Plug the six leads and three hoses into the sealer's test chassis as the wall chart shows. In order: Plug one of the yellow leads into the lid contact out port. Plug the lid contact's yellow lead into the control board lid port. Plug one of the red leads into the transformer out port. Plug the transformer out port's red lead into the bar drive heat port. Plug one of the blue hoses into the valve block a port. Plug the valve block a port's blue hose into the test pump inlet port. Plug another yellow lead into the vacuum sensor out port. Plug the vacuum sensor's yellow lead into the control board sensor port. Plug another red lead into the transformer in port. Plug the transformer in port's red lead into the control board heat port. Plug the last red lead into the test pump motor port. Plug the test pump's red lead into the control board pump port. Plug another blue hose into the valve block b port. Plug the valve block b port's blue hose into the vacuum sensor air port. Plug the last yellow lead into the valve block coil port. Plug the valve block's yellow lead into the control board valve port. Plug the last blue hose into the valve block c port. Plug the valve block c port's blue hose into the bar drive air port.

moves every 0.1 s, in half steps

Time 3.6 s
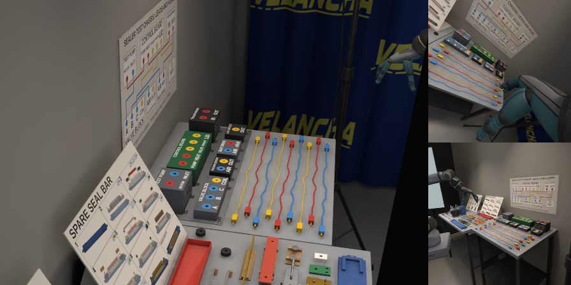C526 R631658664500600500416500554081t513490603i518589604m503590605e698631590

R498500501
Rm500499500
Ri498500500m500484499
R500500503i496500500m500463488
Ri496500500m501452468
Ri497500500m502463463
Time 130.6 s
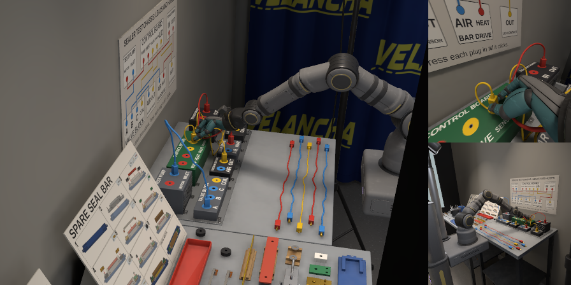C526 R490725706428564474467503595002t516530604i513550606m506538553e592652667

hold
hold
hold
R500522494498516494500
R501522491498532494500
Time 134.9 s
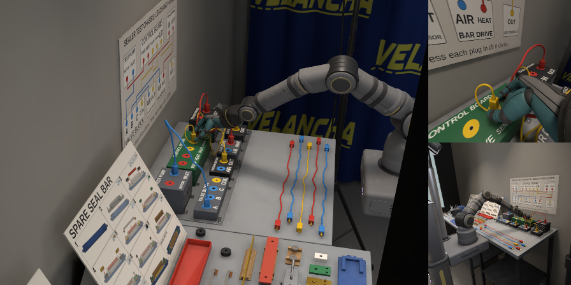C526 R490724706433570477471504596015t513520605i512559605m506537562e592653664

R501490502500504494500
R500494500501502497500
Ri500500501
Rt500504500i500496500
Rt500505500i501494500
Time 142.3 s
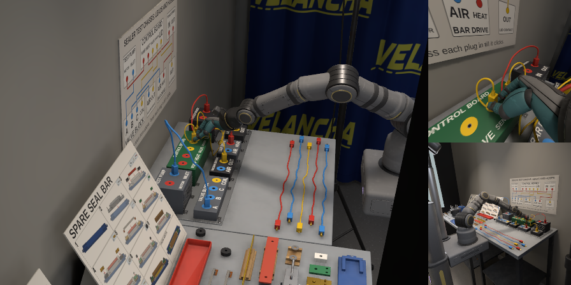C526 R491726706433572482477503597001t520531603i513551606m506538553e591657657

hold
hold
hold
hold
R497516490497514497500
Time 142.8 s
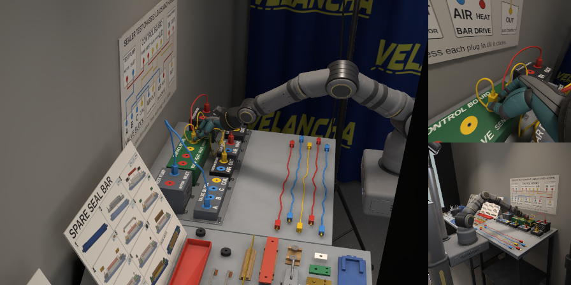C526 R491726706433572480474503596001t519531603i513551606m506538553e591655660

R496520489497530497500
R496518487497542497500
R495516485499550498500
R493516483499552498500
R491516484499550498500
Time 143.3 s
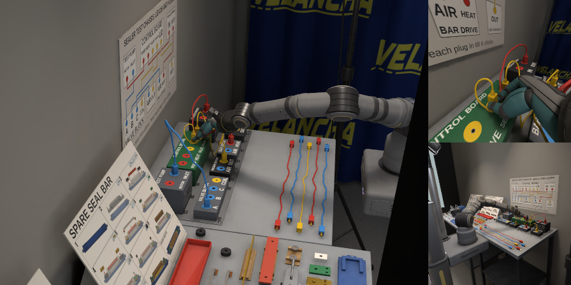C526 R491726706431572498501504600001t520531603i514551606m506538553e590667645

R491516486500538500500
R493516490500520500500
R494516494497496499500
R495516497497474499500
R496516499497458499500
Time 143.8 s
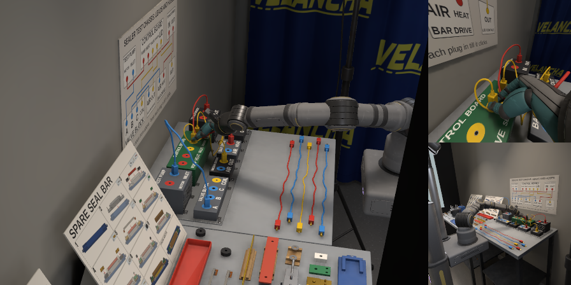C526 R491726705430572502506503600001t519531603i513551606m506538553e589673642

R498518501497450499500
R498520501497446499500
R497518499497448499500
R496516495499460498500
hold
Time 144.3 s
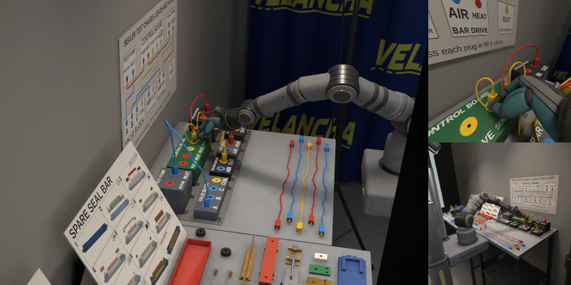C526 R491726706433571481477503597001t520531603i513550606m506538553e591657657

hold
hold
hold
hold
hold
R494510496
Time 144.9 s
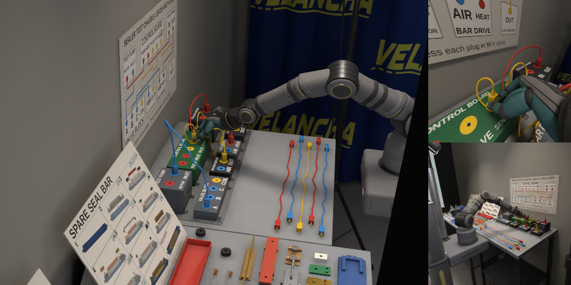C526 R491726706433572480474503596001t520531603i513550606m506538553e591655660

R496504499t499531483
R494500500t497523490i505473486m500500502
R496500501t494504498i502492496m500499504
R496500499t493491501i500507499m500498507
Rt493489500i500509499m499499507
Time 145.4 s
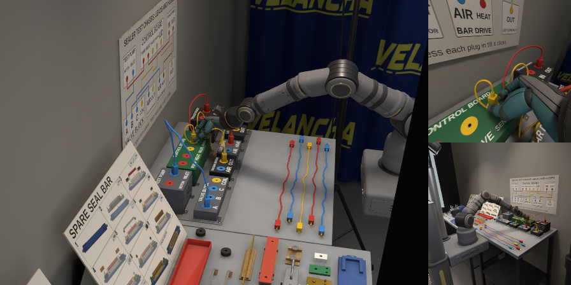C526 R490726706434572479473504596006t516526604i514553605m506536558e591654661

Rt494489501i499510500
Rt497494500i499506500
Rt499498500i499502500m500500502
Rt501501500
Rt501501500
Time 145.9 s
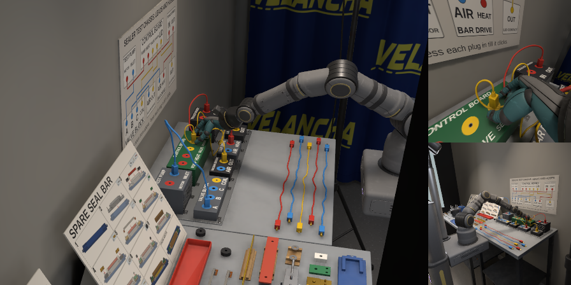C526 R490726706434572479473504596017t512519604i513560605m505536562e591655661

hold
R501500504
Ri500499500
hold
R501500504i500500501
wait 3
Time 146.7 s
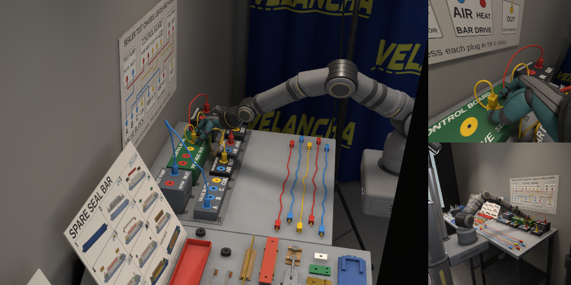C526 R490726706434572479473504596016t513519604i513559606m505536562e591655661

hold
R500498500500502500500
R500494500498504501500
R500490500498510501500i499500499
R499482498498516501500i500500499
R499482496500516500500
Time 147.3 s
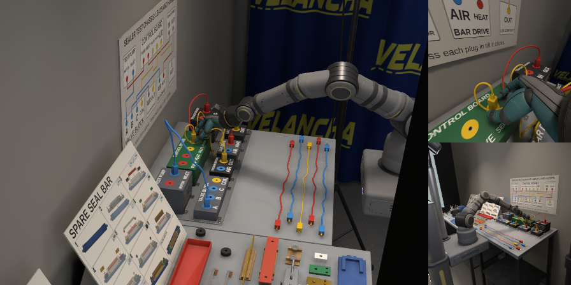C526 R490725706433572482478505597016t513519604i513559605m505536562e591655659

R499482496500514500500
hold
hold
hold
Rt500502500i500498500
Rt500505500i500496500
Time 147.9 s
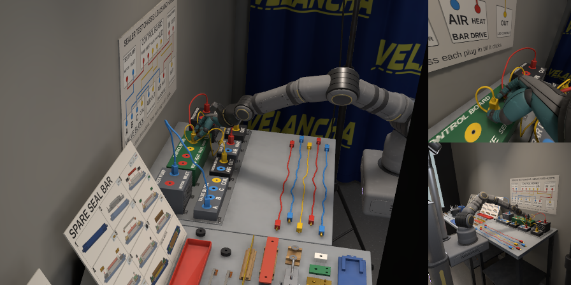C526 R490723706432572485483505598015t513519604i513559605m505536562e591657654

hold
Rt500504500i500496500
Rt500504500i500496500
Ri500496500
Rt500504500i500496500
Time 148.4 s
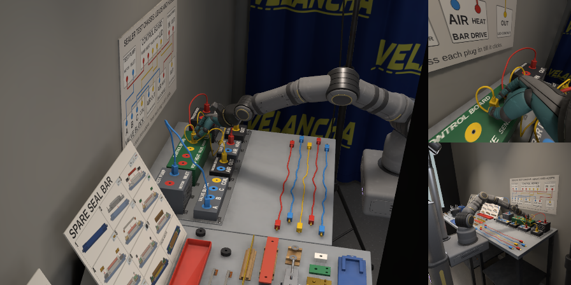C526 R490723706432572485483504598006t513526604i513553605m505536562e591657654

Rt500504500i500496500
Rt500504500i500501500
Rt500508498i501492498m500500499
Rt501517494i503483494m500500497
Rt502523490i504476490
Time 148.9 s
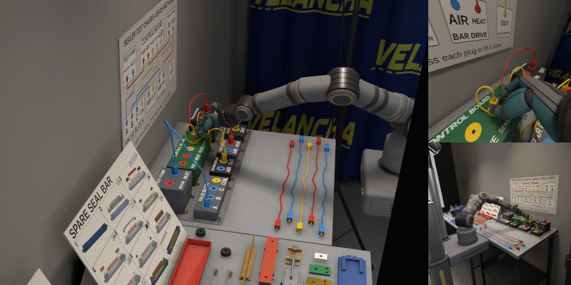C526 R490723706432572485483504598002t513529604i513551605m505536561e591657653

Rm500500497
Rm500500497
Ri503477490
Rm500500497
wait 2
R501504497t504531484i505469482m500500498
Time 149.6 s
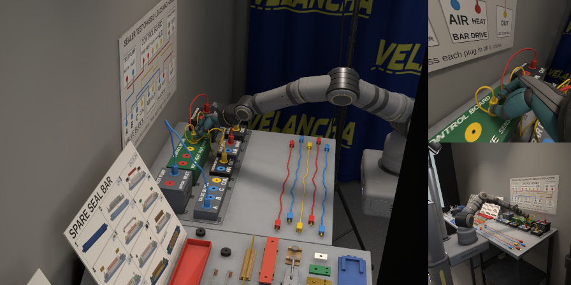C526 R490723706432572485483504598001t513529604i514551606m505536556e591657654

R501508496t504533482i506467480m500500498
R500514494t505533482m500500498
R500516494m500501498
R501518496i507466480
R499520496
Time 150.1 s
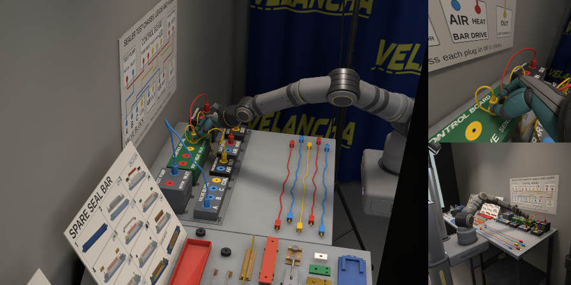C526 R490723705431571485483504598001t513530604i514551605m505537553e591658653

R499520496
R498520494
R500518494
R502518493
R501518496
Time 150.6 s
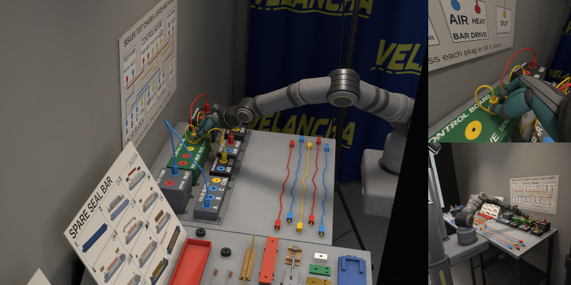C526 R490724705431571486483503598001t514530604i513551605m505538553e591658653

R499518496
hold
hold
hold
R498520494497516497500
R498520494497532497500
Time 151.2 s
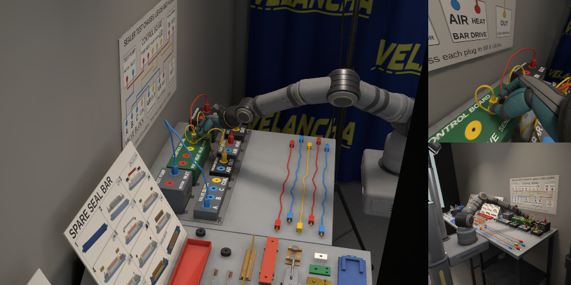C526 R490724705431571486484504599001t514530604i513551605m505538553e591659652

R497518490497544497500
R494516487499550498500
R494514487499552498500
R494516487499552498500
R494516489499540498500
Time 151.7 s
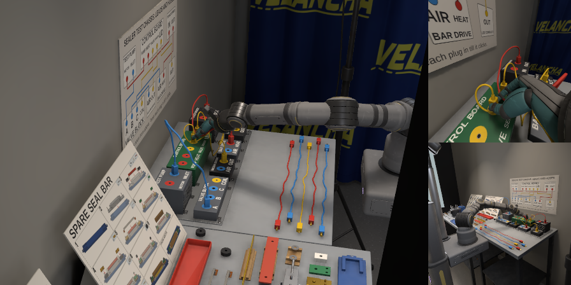C526 R490724705430572507514505599001t516530604i513551605m505538553e589674642

R495516491499522498500
R496516495499496498500
R497516499497472499500
R499516503497458499500
R499516503497450499500
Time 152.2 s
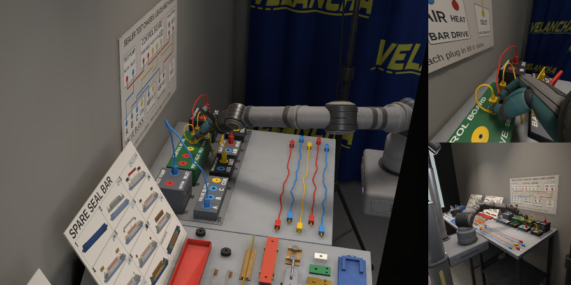C526 R490724705430572506513504599001t516530604i513551605m505538553e589674641

R499518503497448499500
R498516501499448498500
R497514499499460498500
hold
hold
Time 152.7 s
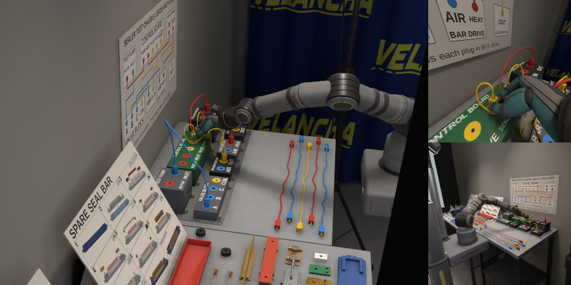C526 R490724706431572487485504599001t518530604i513551605m505538553e590660651

hold
hold
hold
R498518492497514499500
R498520492497530499500
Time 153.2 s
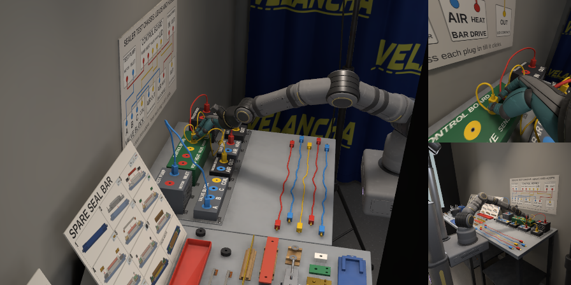C526 R490724706431571486484504599001t517530604i513551605m505538553e591659652

R496518489497544499500
R496516487497550499500
R493516485499554498500
R493516485499552498500
R494516487499540498500
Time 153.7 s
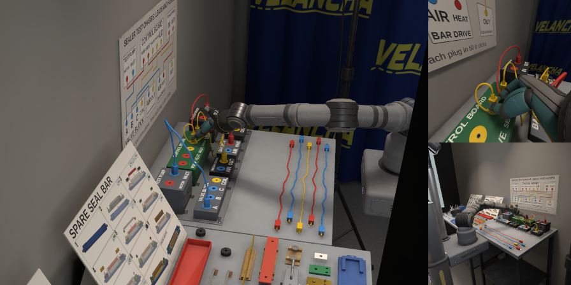C526 R490724705430571507514504599001t518530604i513551605m505538553e589676641

R495516491499520498500
R496516495497494499500
R497518499497472499500
R498518501497458499500
R499518503497450499500
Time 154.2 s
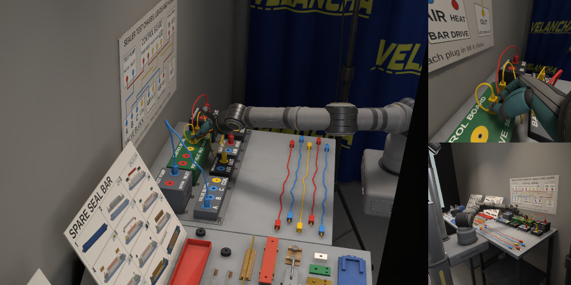C526 R490724705430571506513504599001t518531604i513551605m505538553e589675641

R499518503497448499500
R498518501499450498500
R497516499499462498500
R496514495499476498500
hold
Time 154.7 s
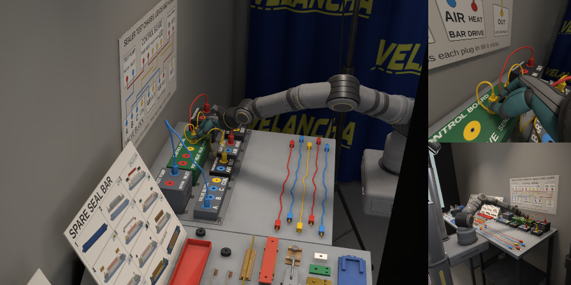C526 R491725706431571487485504599001t519531604i513551605m505538553e590660650

hold
R496516493
hold
R496514493
R499508496
R500500500
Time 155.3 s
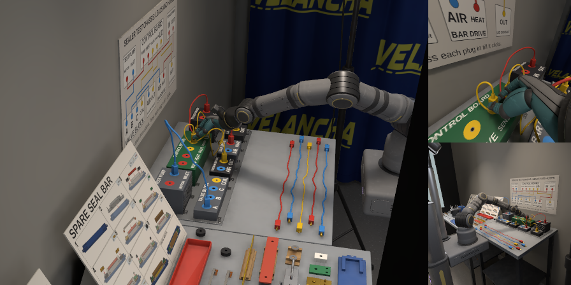C526 R491724706431571486483503599001t519531604i513551605m505538553e591659652

R501494502
R501490502
R500484500
R500480500
R502474499
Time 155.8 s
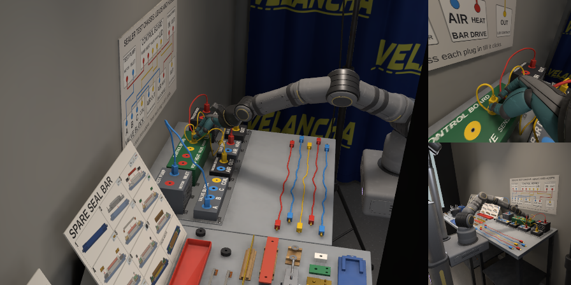C526 R490723706432572485483504598001t515531604i513551606m505538553e591658652

R503472501
hold
hold
hold
R501498502
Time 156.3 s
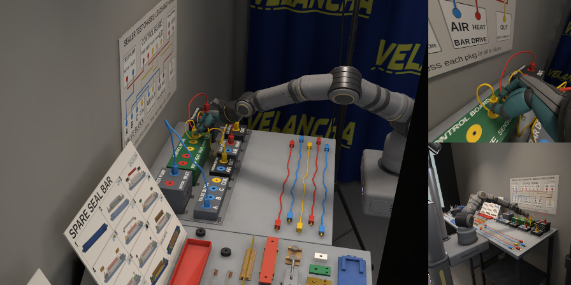C526 R491720706432572485483505598001t515531604i513551606m505538553e592656652

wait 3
R501494502500504500500t502531483i507466481
R500488500500510500500t502529485i507468483
R499478498502520499500t501527487i506470485
R501470496503530501500t501526488i506471486
R499466492504538501500t501525489i506472487
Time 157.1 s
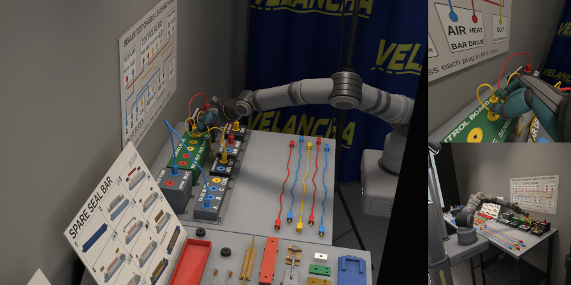C526 R491717706431572491491504599001t515530604i513551606m505538553e592659647

R498468488505542503500t501524489i505473487
R498472486505546503500
R494476483505546503500i505474488
R494480483506548500500t501524490
R495482485506546500500
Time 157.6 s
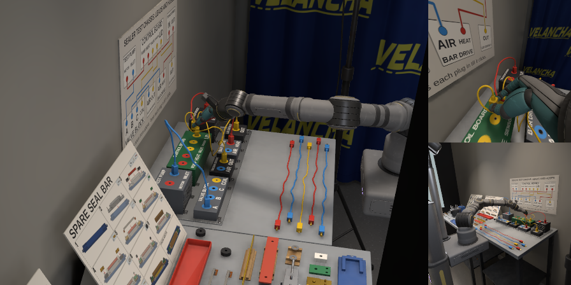C526 R490712704431571512519502598002t515530604i513551606m505537553e590672640

R498488488504538501500
R499492492504528501500
hold
R500496500
hold
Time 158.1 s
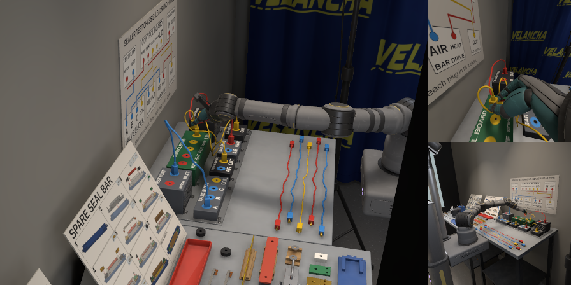C526 R490710702435571527537499593002t515530605i513551606m505537553e588678643

Rt501523490
hold
hold
hold
hold
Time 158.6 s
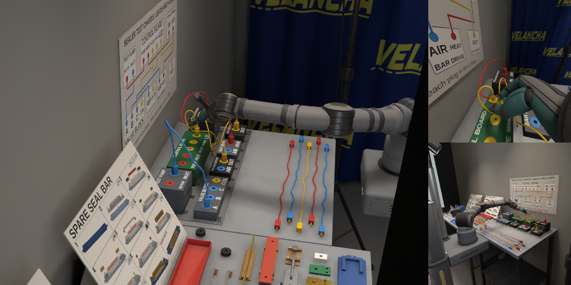C526 R490710703435571527537499593002t515530605i513551606m505537553e588678643

hold
hold
hold
hold
hold
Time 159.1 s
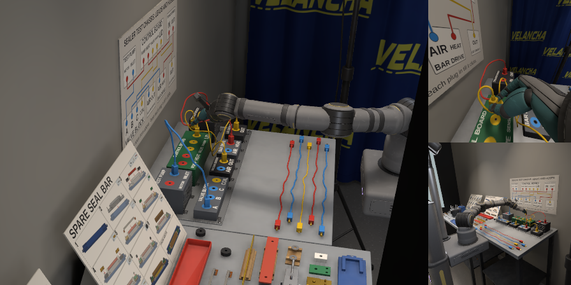C526 R490710703435571527537499593002t515530605i513551606m505537553e588678643

hold
hold
R501494502498502501500
R500488500
R498478501496506501500
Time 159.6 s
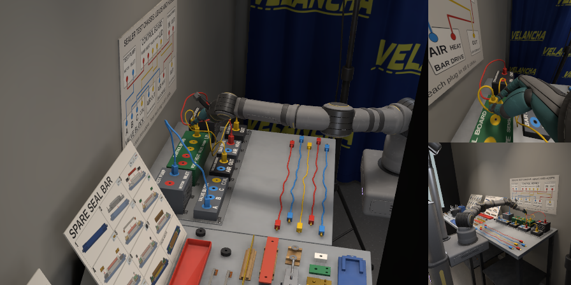C526 R490710703435571527538499593002t515530605i513551606m505537553e588678643

R496470501496508501500
R494470502496508501500
R496474501
R496482501
R499488503498502501500
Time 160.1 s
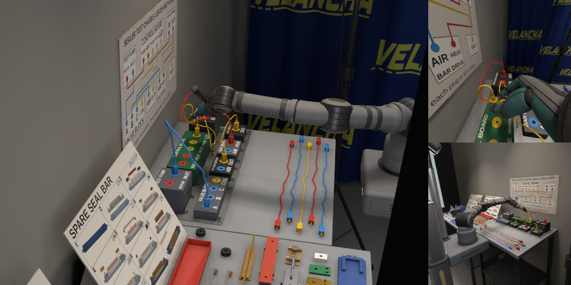C526 R489705702436571528541501591002t515530605i513551606m505537553e587677647

hold
hold
hold
hold
R503510501
R503522503501500502500
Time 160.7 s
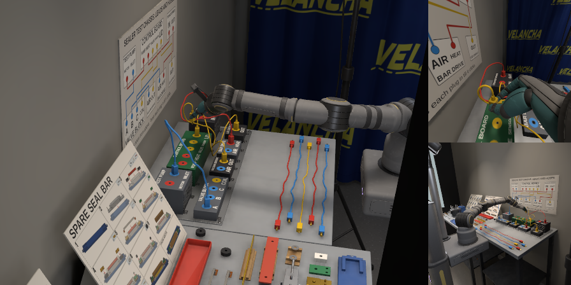C526 R489705703436571528542502591002t515530605i513551606m505537553e586676648

R506542506
R507556510501498502500
R507562510
R505560509501498502500
R504546505
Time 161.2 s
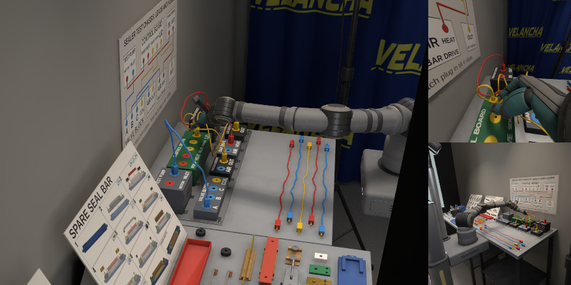C526 R490715704435570528541502591002t515530605i513551606m505537553e587680645

R502530506
R501516504
R501508504
R501504502
hold
